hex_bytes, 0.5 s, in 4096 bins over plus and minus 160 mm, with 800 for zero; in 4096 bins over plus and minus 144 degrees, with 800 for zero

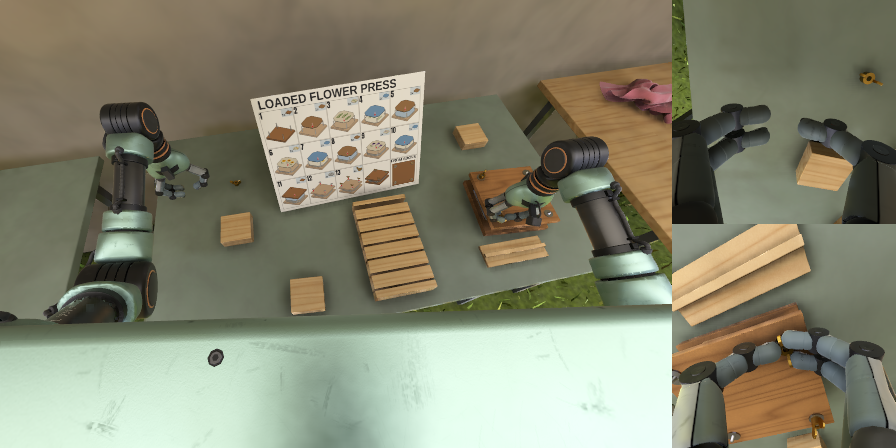R 429 618 326, 0 100 0, -99 0 17, 4, tips 0 -11 129, 12 6 129, -12 12 131. L -391 609 406, 0 100 0, 93 0 38, 24, tips 0 21 130, 12 -20 131, -12 -20 131. Base. Camera 683, 0 89 45, 100 0 0

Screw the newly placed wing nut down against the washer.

804803802802800B56FFF800800800800800800800800800800800800800800800D00800800800800800800800800800800800800
